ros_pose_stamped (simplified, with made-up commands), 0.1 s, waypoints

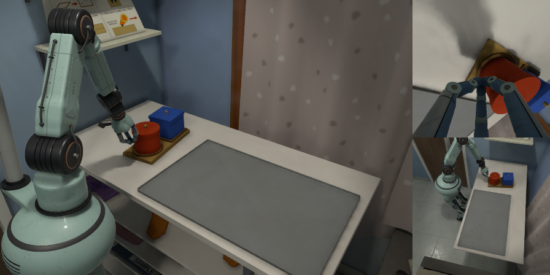R 405 187 119, 32 6 -94, 93 14 33, 0, tips 0 -8 147, 7 4 147, -6 3 148. Base. Camera -376 -849 862, 68 53 -51, 61 -79 -2
pose: {position: {x: 0.4046, y: 0.1869, z: 0.1186}, orientation: {x: 0.643, y: 0.747, z: 0.130, w: 0.103}}
gripper: {position: 0.0000}
thumb: {thumb_x: 0.0000, thumb_y: -0.0075, thumb_z: 0.1472}
index: {index_x: 0.0070, index_y: 0.0036, index_z: 0.1472}
middle: {middle_x: -0.0056, middle_y: 0.0034, middle_z: 0.1477}
base: {forward: 0.0000, left: 0.0000, turn_left: 0.000}

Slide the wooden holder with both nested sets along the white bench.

pose: {position: {x: 0.3981, y: 0.1845, z: 0.0996}, orientation: {x: 0.658, y: 0.737, z: 0.118, w: 0.100}}
thumb: {thumb_x: 0.0000, thumb_y: -0.0026, thumb_z: 0.1447}
index: {index_x: 0.0014, index_y: 0.0005, index_z: 0.1437}
middle: {middle_x: 0.0015, middle_y: -0.0010, middle_z: 0.1440}
base: {forward: -0.0001, left: -0.0006, turn_left: 0.000}
